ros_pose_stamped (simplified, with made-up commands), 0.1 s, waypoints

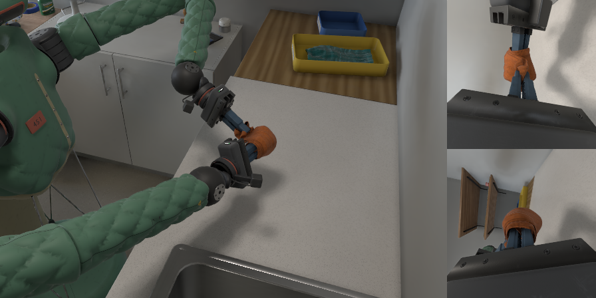R 795 -113 161, 52 84 -11, 31 -31 -90, 4. L 751 -74 174, 78 -49 -38, -32 20 -93, 5. Base. Camera 791 -896 840, -8 74 -66, 99 12 2
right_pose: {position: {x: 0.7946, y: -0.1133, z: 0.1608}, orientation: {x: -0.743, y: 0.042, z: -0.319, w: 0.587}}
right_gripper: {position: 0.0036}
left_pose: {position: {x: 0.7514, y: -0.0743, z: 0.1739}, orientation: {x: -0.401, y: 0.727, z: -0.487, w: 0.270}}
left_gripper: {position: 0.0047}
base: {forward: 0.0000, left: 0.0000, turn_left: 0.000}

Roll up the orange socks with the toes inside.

right_pose: {position: {x: 0.7952, y: -0.1133, z: 0.1614}, orientation: {x: -0.743, y: 0.044, z: -0.318, w: 0.587}}
right_gripper: {position: 0.0000}
left_pose: {position: {x: 0.7510, y: -0.0744, z: 0.1740}, orientation: {x: -0.403, y: 0.726, z: -0.485, w: 0.272}}
left_gripper: {position: 0.0036}
base: {forward: 0.0001, left: 0.0000, turn_left: 0.001}
